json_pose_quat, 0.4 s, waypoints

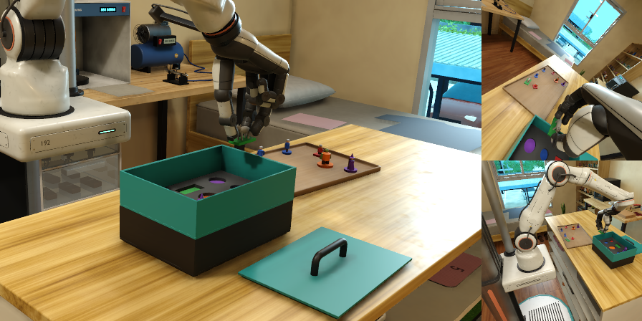R 610 102 1034, 1 6 -100, -3 100 6, 32, tips 21 38 177, 34 93 179, 9 89 178, -14 58 87, -30 57 79. Base. Camera 1320 -712 1314, -63 72 -31, 74 67 6
{"arm": {"position": [0.610, 0.102, 1.034], "rotation": [0.005, -0.013, 0.999, 0.028], "gripper": 0.032, "thumb": [0.021, 0.038, 0.177], "index": [0.034, 0.093, 0.179], "middle": [0.009, 0.089, 0.178], "ring": [-0.014, 0.058, 0.087], "little": [-0.030, 0.057, 0.079]}, "base": [0.000, 0.000, 0.000]}

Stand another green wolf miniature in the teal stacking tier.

{"arm": {"position": [0.590, -0.001, 1.034], "rotation": [0.003, -0.017, 1.000, 0.022], "gripper": 0.017, "thumb": [0.022, 0.043, 0.176], "index": [0.033, 0.088, 0.177]}}
